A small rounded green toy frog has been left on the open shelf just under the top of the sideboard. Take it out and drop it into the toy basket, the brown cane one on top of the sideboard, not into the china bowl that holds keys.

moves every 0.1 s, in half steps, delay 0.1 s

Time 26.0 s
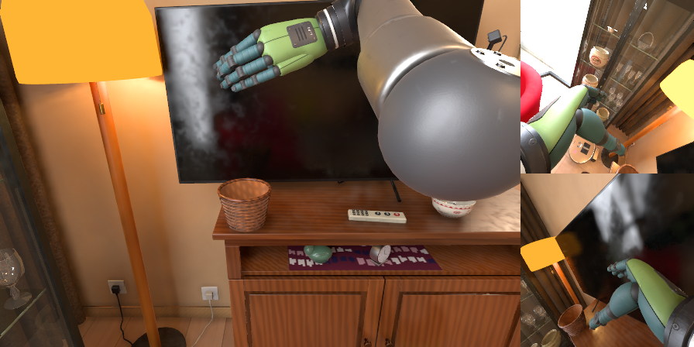C522 R599526468408539491477466591096t515488623i521606624m504606625r487607622l472604602e698588456 L493507391442548566575501566096t515512623i521394624m504394625r487393622l472396602e529515298

hold
L502506504495506498500
L504518509487514495500
L506530515480522494500
L508540518473530492500
L510550522467536490500
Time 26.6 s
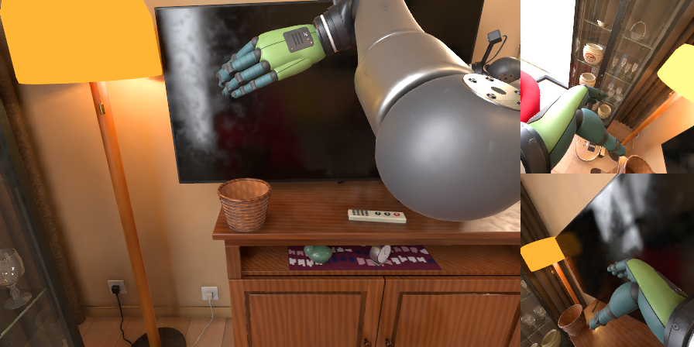C522 R599526468408539491477466591096t515488623i521606624m504606625r487607622l472604602e698588456 L494514394455560566585507552096t515512623i521394624m504394625r487393622l472396602e529522298

L510554522467542488500
L510558522467546490500
L510562522469548494500
L511564521470548496500
L512566519471550498500
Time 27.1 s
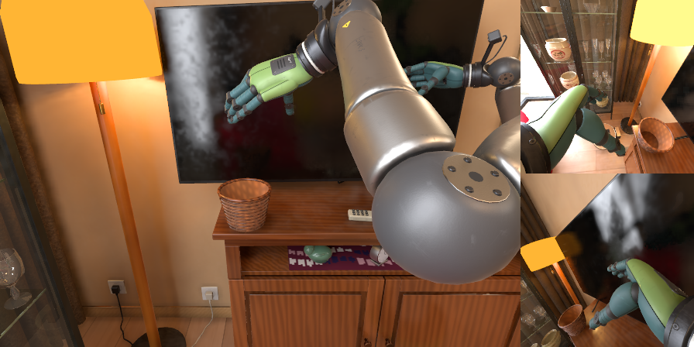C522 R599526468408539491477466591096t515488623i521606624m504606625r487607622l472604602e698588456 L499533400489583554599509505096t515512623i521394624m504394625r487393622l472396602e531534298

L514568518473552499500e511534495
L516570517477552501500e512530493
L516572517479554503500e514530492
L515574515483554505500e512528493
L517578514484554509500
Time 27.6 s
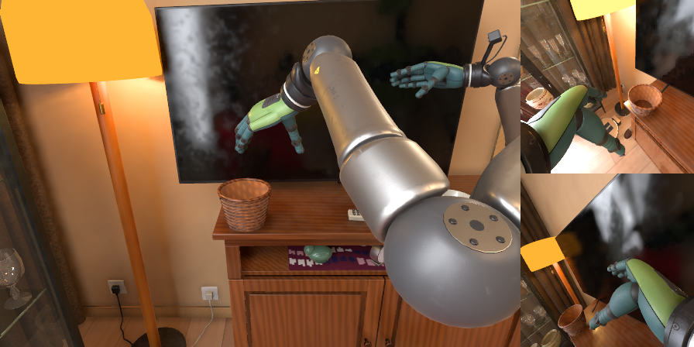C522 R599526468408539491477466591096t515488623i521606624m504606625r487607622l472604602e698588456 L503551404509592538591508459096t515512623i521394624m504394625r487393622l472396602e534542297

L520580515485554511500
L522582515489554514500
L522582515492554517500
L523584514494554520500
L525586513495552524500
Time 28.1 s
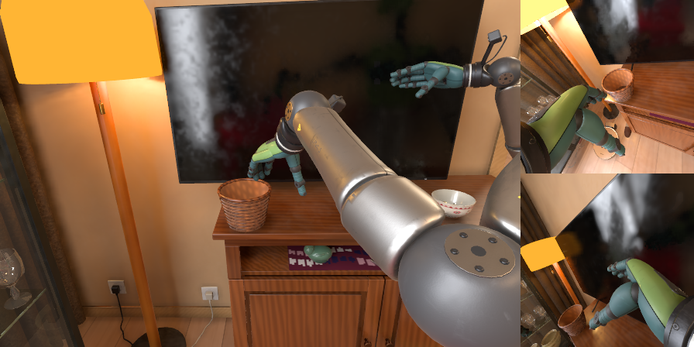C522 R599526468408539491477466591096t515488623i521606624m504606625r487607622l472604602e698588456 L509574408510597522557512419096t515512623i521394624m504394625r487393622l472396602e536547295

L526586510499550527500
L528588509499550529500
L530588509500550530500
L530588509504548533500
L531588506504546535500
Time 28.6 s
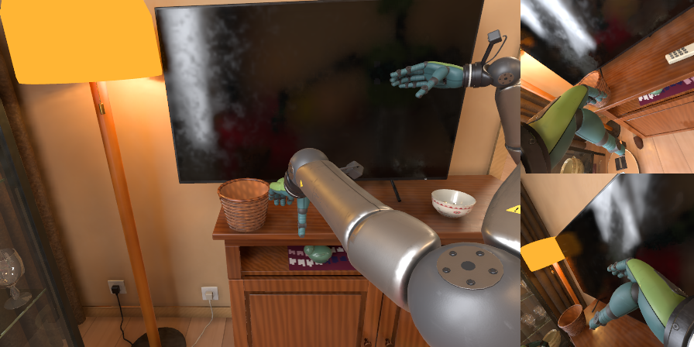C522 R599526468408539491477466591096t515488623i521606624m504606625r487607622l472604602e697588456 L517601411490597521505522402096t515512623i521394624m504394625r487393622l472396602e539551295

L533590505503546536500
L532590508503544538500
L534594509506542539500
L536594513509540540500
L537598514510536544500
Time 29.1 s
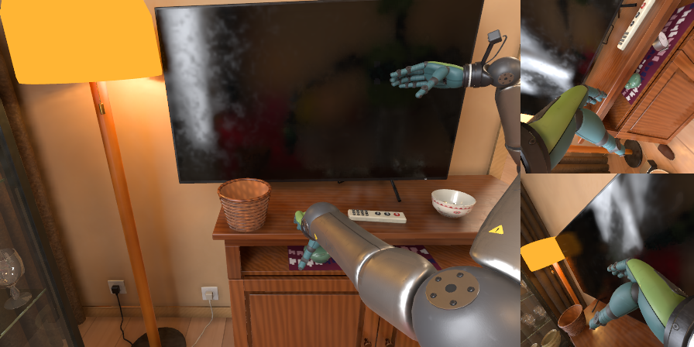C522 R599526468408539491477466591096t515488623i521606624m504606625r487607622l472604602e697588456 L524623414468589532463520409096t515512623i521394624m504394625r487393622l472396602e542560297

L537598519512532547500
L540602522515528548500
L544598526518522547500
L549592531522518545500
L548580536523514542500
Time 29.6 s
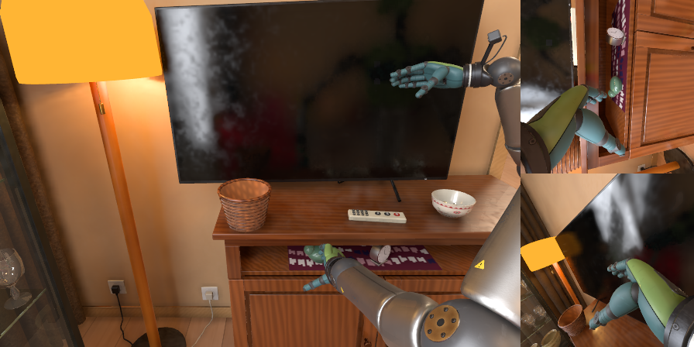C522 R599526468408539491477466591096t515488623i521606624m504606625r487607622l472604602e697588456 L535649421444563554436509424096t515512623i521394624m504394625r487393622l472396602e551577305

L543564542522508536500e546562545
L540548541520504526500e542552547
L529532537517502519500
L522520525509502511500
L507506512504500505500
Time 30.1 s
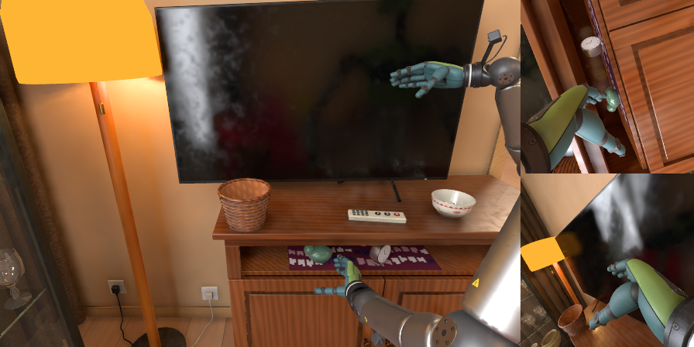C522 R599526468408539491477466591096t515488623i521606624m504606625r487607622l472604602e697588456 L543660432435538566431505428096t515512623i521394624m504394625r487393622l472396602e562590316

hold
hold
L499502498500500500500
L502508499508500503500
L503516503517502508500
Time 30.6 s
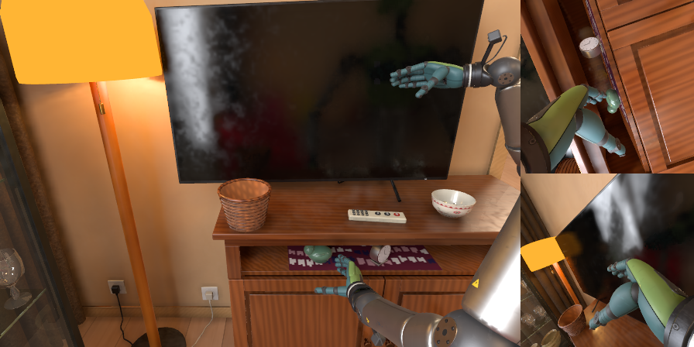C522 R599526468408539491477466591096t515488623i521606624m504606625r487607622l472604602e698588456 L544661432434535567431507428096t515512623i521394624m504394625r487393622l472396602e562591317

L510522522523500512500
L517524545526496515500
L525518568522492515500
L527512582512488512500
L526506585505486511500
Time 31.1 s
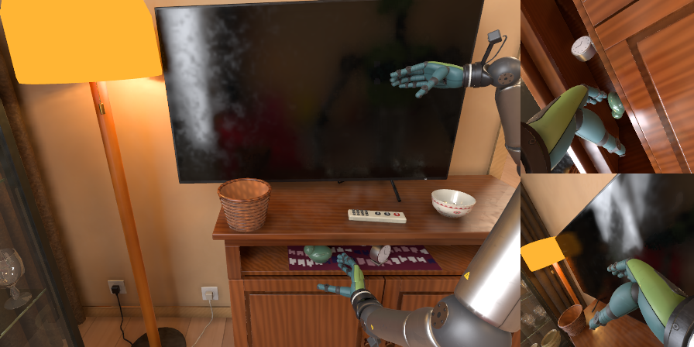C522 R599526468408539491477466591096t515488623i521606624m504606625r487607622l472604602e697588456 L549665448427512567434512426096t515512623i521394624m504394625r487393622l472396602e573600335

L524504579500486509500t500499500r500501500l500501500
L516500572498486505500t500495502i500503501m500502500
L508500568496482502500t500498501i500502501r500502500l500501501
L495502563492472497500m500503500r500502500
L484502557488466492500t500499500i500502500r500503500
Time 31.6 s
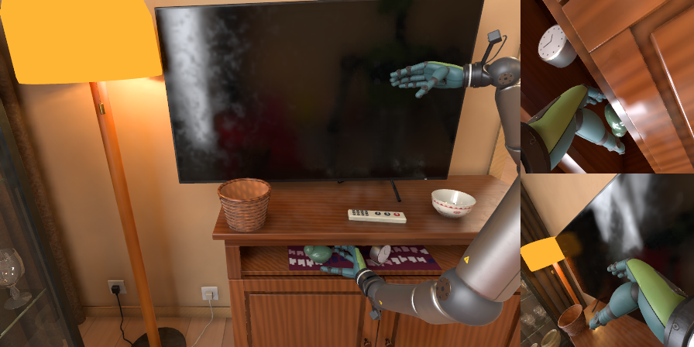C522 R599526468408539491477466591096t515488623i521606624m504606625r487607622l472604602e697588456 L550666465417512554447508416096t515509624i521397625m504396625r488395622l472397603e587603356

L476504541486466489500t500496501m500501500l500502501
L471504524487468486500t500499500m500502500r500502500l500501500
L476504510491474484500i500498499l500501501e520496526
L479500507494482487500l500501501e505496517
L486500504497490493500l500501501e503498507
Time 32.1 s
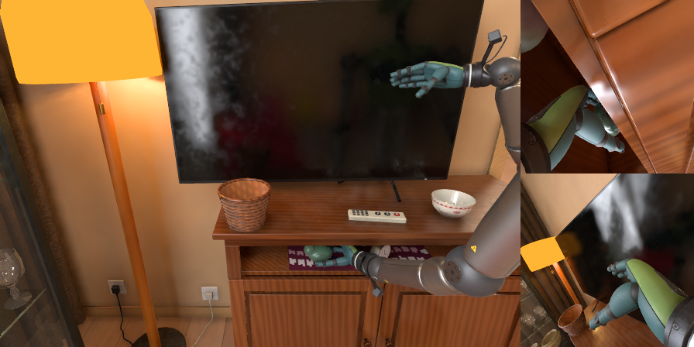C522 R599526468408539491477466591096t515488623i521606624m504606625r487607622l472604602e697588456 L544667471408527529471504404092t515508624i521403627m504398625r488398622l472398604e595602367

Le503500503
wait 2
Lt500496500m500503500r500503500l500502501
Lt500493500i500498498m500505500r500505500l500504502
Lm500505500r500505500
Lt500494500m500505500r500505500
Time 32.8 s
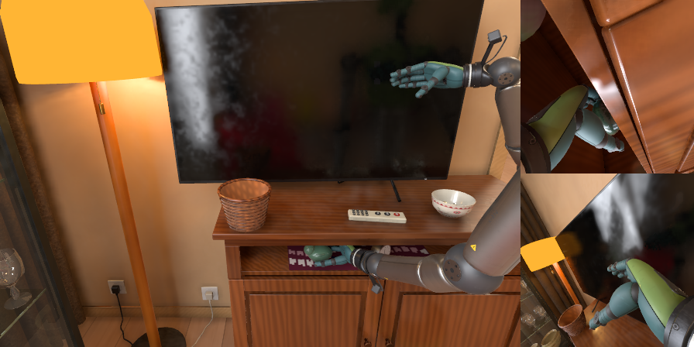C522 R599526468408539491477466591096t515488623i521606624m504606625r487607622l472604602e698588456 L543667471408528527473504404085t515503624i521404627m504402625r488401622l472402606e596602367

Lt500494500m500505500r500505500l501503501
Lt500493500m500505500r500505500l501503501
Lt500494500i500491498m500505500r500505500
Lt500494500m500505500r500505500l500503501
Lt500495500m500505500r500505500l500508502
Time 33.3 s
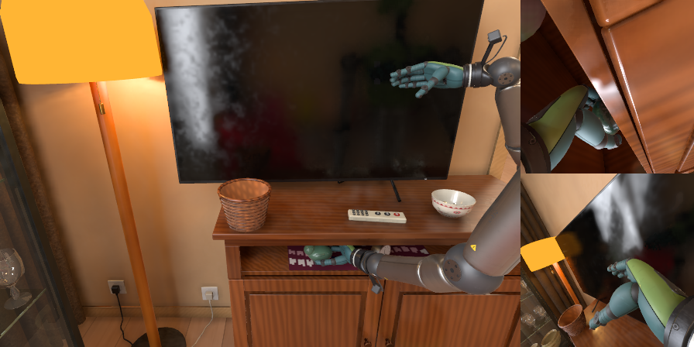C522 R599526468408539491477466591096t515488623i521606624m504606625r487607622l472604602e698588456 L543667471408528527473504404073t515494624i521402627m504409625r488409621l473406607e596602367

Lt500495500m500505500r500505500l500510502
Lt500495500m500505500r500505500l500509501
Lt500495500m500505500r500505500l500506500
Lt500493500i500502501m500502500r500496500l500493499
Lt501478497i500510502m500505499l500490499
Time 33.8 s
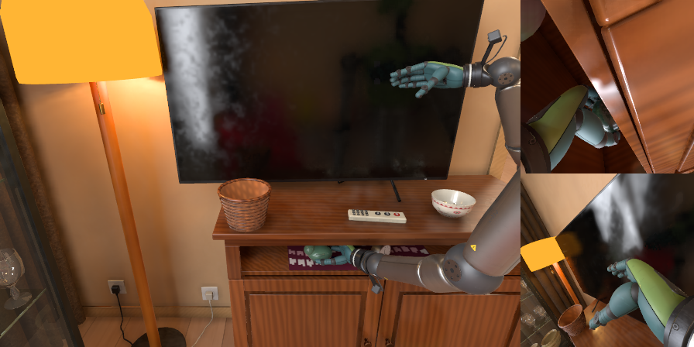C522 R599526468408539491477466591096t515488623i521606624m504606625r487607622l472604602e698588456 L543667471408528527473504404068t515489624i521398625m504414625r488416621l473418609e596602367

Lt502464492i500518503m500510498
Lt503463490i500519503m500513498
Lt502465490i500517502m501521497l500501501
Li499517501r500503500l500504501
Lt502464489
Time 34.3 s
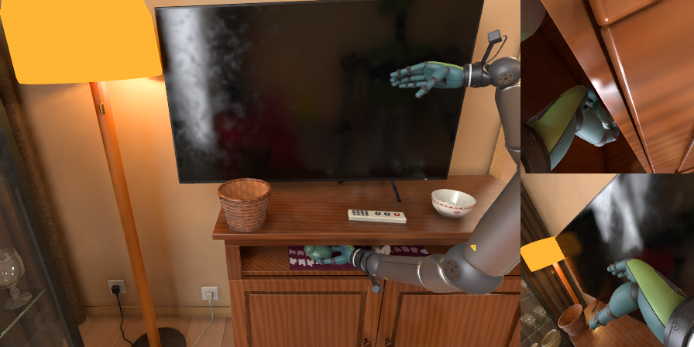C522 R599526468408539491477466591096t515488623i521606624m504606625r487607622l472604602e698588456 L543667471408528527473504404059t516483624i521407628m504412625r488411621l473409609e596602367

Lt502463488i499514500
hold
L499498498498500501500
L499494494497502503500
L496488486499504507500
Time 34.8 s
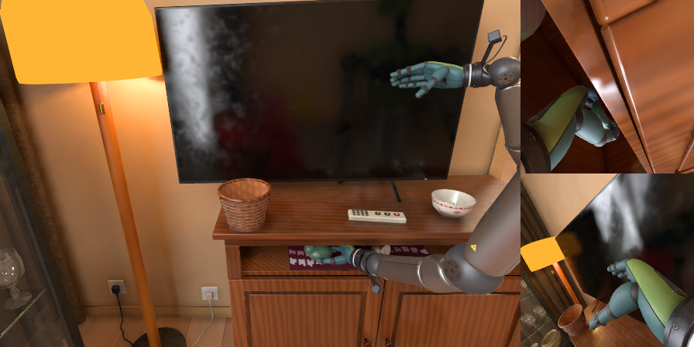C522 R599526468408539491477466591096t515488623i521606624m504606625r487607622l472604602e698588456 L543667470408527528472502404057t517483624i521410627m504412625r488413622l473415610e596602366

L491486475497508514500
L489488465495510518500
L488490453490514522500
L486490443489516525500
L483492436486516523500t499465489i500512501
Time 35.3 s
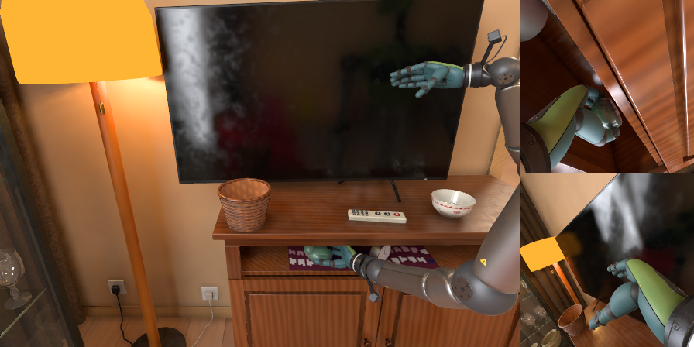C522 R599526468408539491477466591096t515488623i521606624m504606625r487607622l472604602e698588456 L540663460408513536462490408057t517483624i521410627m504412625r488413622l473415610e594605351

L478492431484516522500
L476488425485514520500e471496414
L474482420483514516500
L471470419483514512500
L464458418484512507500
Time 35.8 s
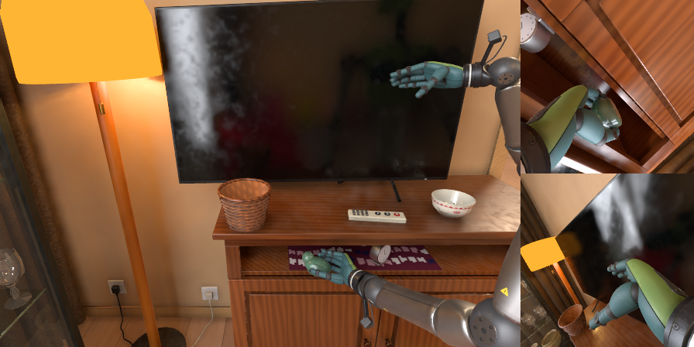C522 R599526468408539491477466591096t515488623i521606624m504606625r487607622l472604602e698588456 L535659442412505547454471416057t517482624i521409627m504412626r488413622l473415610e588603327

L457438421486510502500
L453418429489508496500
L452400449494504492500
L452390471498502490500
L454384494503500488500e512502497
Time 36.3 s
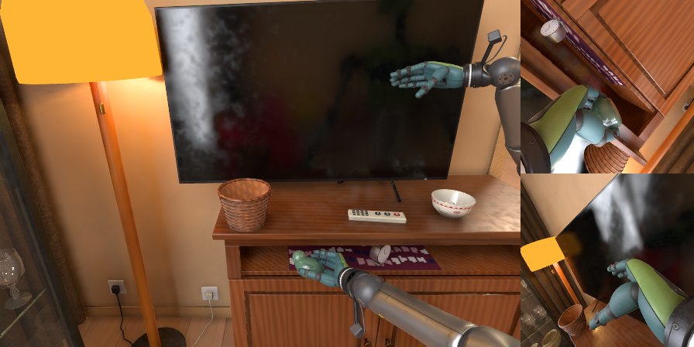C522 R599526468408539491477466591096t515488623i521606624m504606625r487607622l472604602e698588456 L522636423416514553446464424057t516482624i521409627m504411626r488413622l473415610e588597307

L455384511504498485500e506510524
L459386527505498482500e496516545
L459386536507496482500
L459388542506494480500
L458394549506494478500e454510585
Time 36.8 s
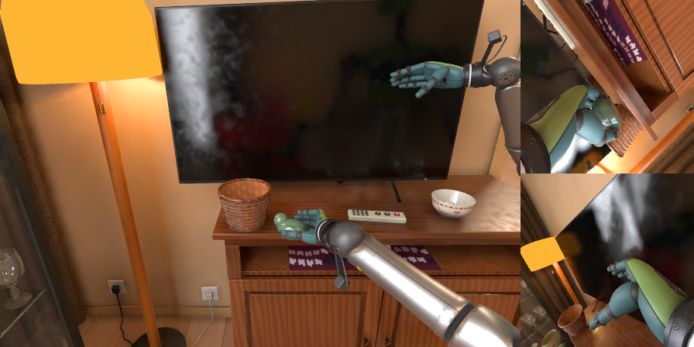C522 R599526468408539491477466591096t515488623i521606624m504606625r487607622l472604602e697588456 L511605430418526552443477421057t516482624i521409627m504411626r488413622l473415610e584601320

L453402558505492476500e443502599
L449414564502492471500e433490606
L443436569499492463500e427476613
L439460575495492459500e426464615
L447488569493492459500e439458601
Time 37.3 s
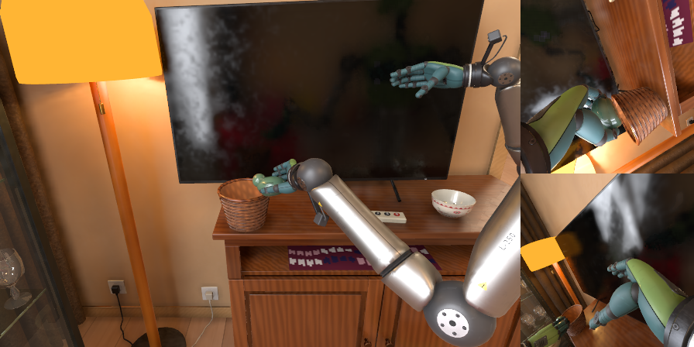C522 R599526468408539491477466591096t515488623i521606624m504606625r487607622l472604602e697588456 L498587445425546547444494417057t516482624i521409627m504411626r488413622l473414610e565596349

L457506556491492465500e453460582
L467516540491494469500e466466561
L473516529493496475500
L488512516496498486500
hold
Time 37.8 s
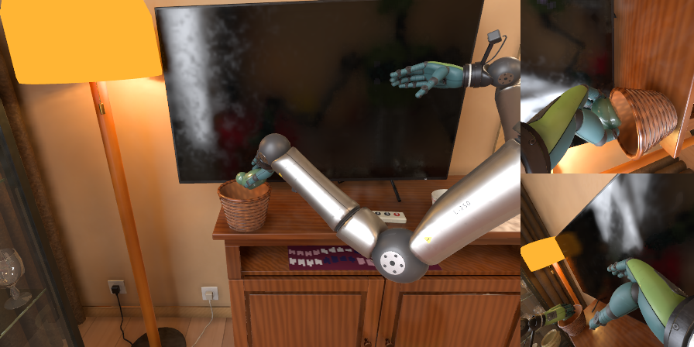C522 R599526468408539491477466591096t515488623i521606624m504606625r487607622l472604602e697588456 L489590457440570538449503414057t516482624i521409627m504411626r488413622l473414610e556588364

L502500499
hold
L498500501499500498500
L491510508496498491500t499465489i499512501m501521496
L481524517494496481500
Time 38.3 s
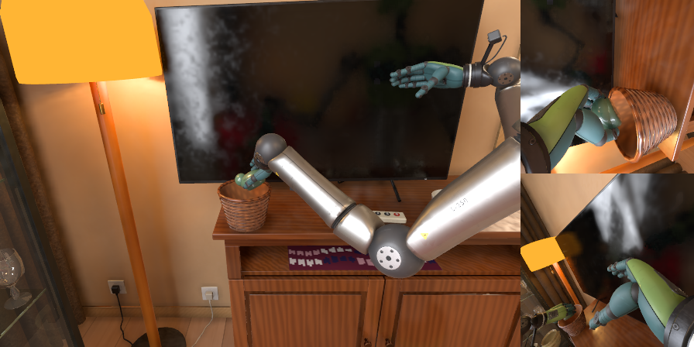C522 R599526468408539491477466591096t515488623i521606624m504606625r487607622l472604602e698588456 L488591458442573537449503414057t516482624i521409627m504411626r488413622l473414610e556587365

L476538519491494474500
L476546519486494469500
L480552515486494467500
L485554511486492469500
L492550506488492473500
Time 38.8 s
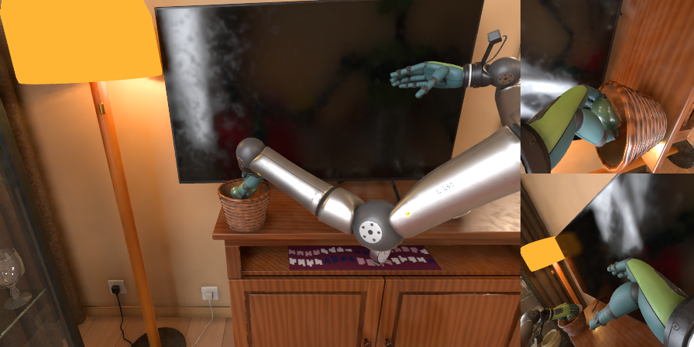C522 R599526468408539491477466591096t515488623i521606624m504606625r487607622l472604602e697588456 L483603462461588526455507411057t515482624i521409627m504411626r488413622l473414610e549577375

L495544502490494478500
L498536501492496482500
L500528500494496485500
L502514499
L502504499
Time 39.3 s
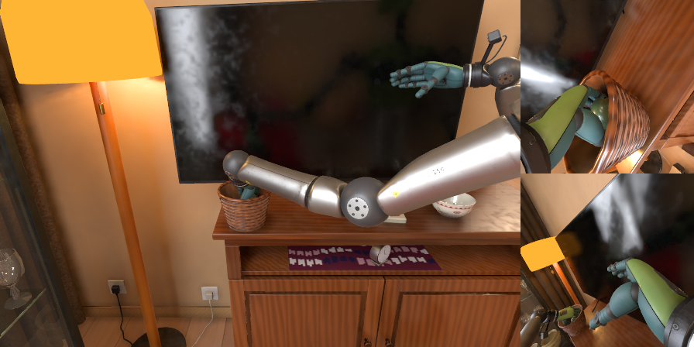C522 R599526468408539491477466591096t515488623i521606624m504606625r487607622l472604602e697588456 L483614462477596517461507408057t515482624i521409627m504411626r488413622l473413610e546571380

hold
hold
L500500500t500482497i499506501m501511499l500499500
Lt501500500i500501500m500501500l500501500
Lt500501500i500499500m500499500r500499500l500499500
Lt500501499i500498500m500498500r500498500l500498499
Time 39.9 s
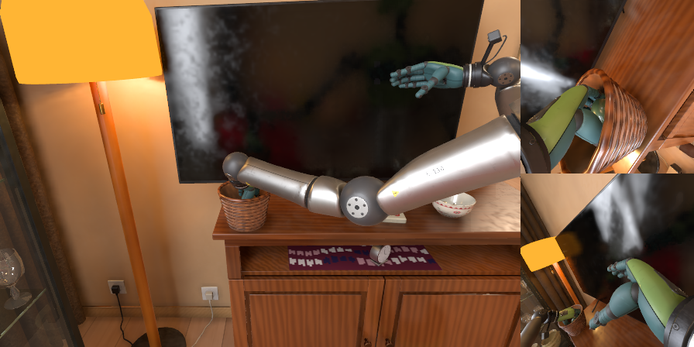C522 R599526468408539491477466591096t515488623i521606624m504606625r487607622l472604602e698588456 L483615462477596517461507408061t515486625i521409627m505411626r488413622l473414610e546571380

Lm500497500r500497500
Lt499501500i500497500m500497500r500496500l500497499
Lt500508500i500492498m500494500r500495500l500494498
Lt500513500i500490497m500493499r500497500
Lt500511500m499493499r500499500l500497499
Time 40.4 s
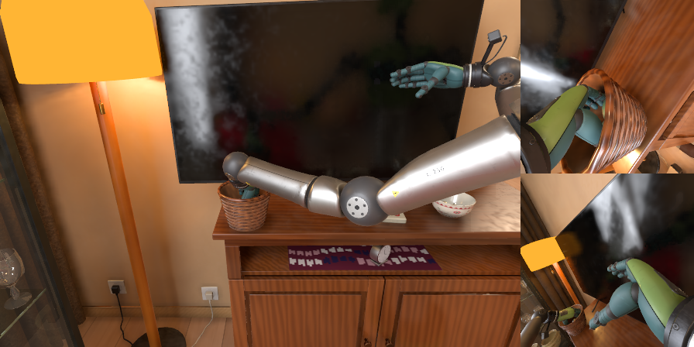C522 R599526468408539491477466591096t515488623i521606624m504606625r487607622l472604602e698588456 L483614462477596517461507408070t515490624i521402627m505407626r488408622l473408608e546571380

Lt500506500i500492498l499500500
L500492500t500501500i500492497l500501500
L500474500i500492497m500497500
L502450499i500502500m500504500
L503426497i500508501l500499500
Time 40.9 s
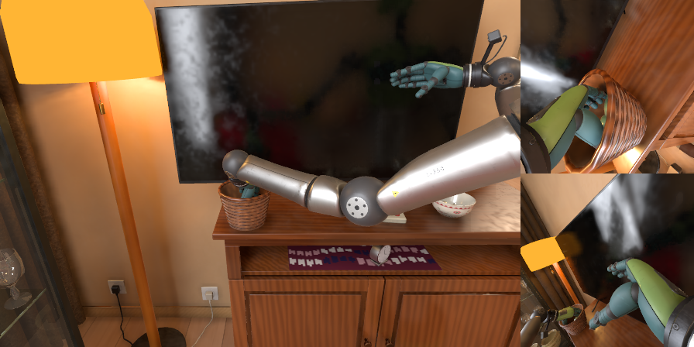C522 R599526468408539491477466591096t515488623i521606624m504606625r487607622l472604602e698588456 L483610462477596517461507408085t515497624i521395624m504401625r488408622l473407608e546571380

L508410492m500505500
L514404487i500507500m500504500
L521402482i500505500e497498499
L526406475t500497500i500502500m500501500
L530416469t500501500i500503500m500501500
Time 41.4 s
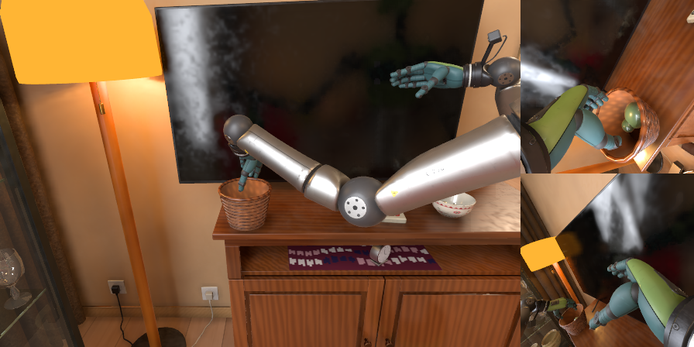C522 R599526468408539491477466591096t515488623i521606624m504606625r487607622l472604602e698588456 L487585458477596518461507408075t515497624i521406625m504408625r488408622l473406608e545570378

L533428466t500501500
L532448468
L526464474
L516478482
L508492492
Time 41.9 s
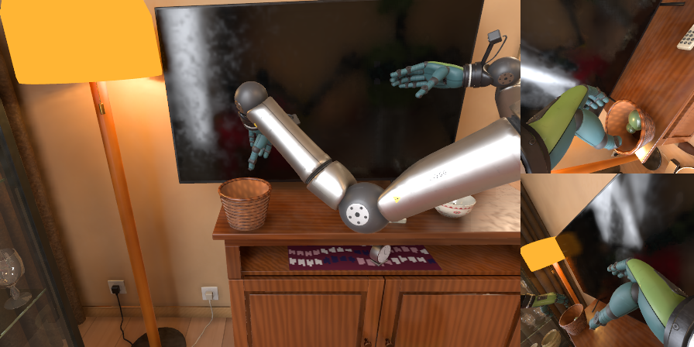C522 R599526468408539491477466591096t515488623i521606624m504606625r487607622l472604602e698588456 L495570450476596517461507408074t515498624i521409625m504409625r488408622l473406608e545572375

hold
hold
hold
hold
hold
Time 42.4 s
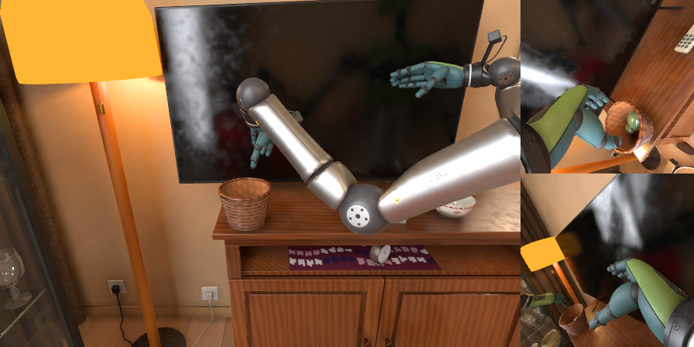C522 R599526468408539491477466591096t515488623i521606624m504606625r487607622l472604602e698588456 L496569450477596517461507408074t515498624i521409625m504409625r488408622l473406608e545572375

hold
hold
hold
hold
hold
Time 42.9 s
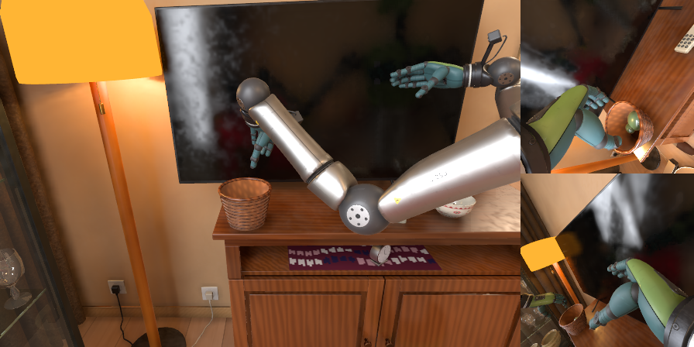C522 R599526468408539491477466591096t515488623i521606624m504606625r487607622l472604602e698588456 L496569450477596517461507408074t515498624i521409625m504409625r488408622l473406608e545572375

done
